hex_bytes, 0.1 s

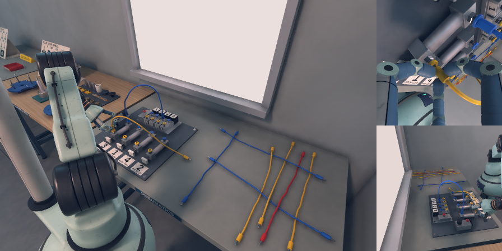R -387 618 799, 69 72 -11, 71 -70 -11, 17, tips 0 -15 129, 15 8 132, -16 8 132. Base. Camera 693, 0 60 80, 100 1 0

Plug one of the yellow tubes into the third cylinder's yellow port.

7FA8497D38AB7F77F8DA1800800800800800800800800800800800800
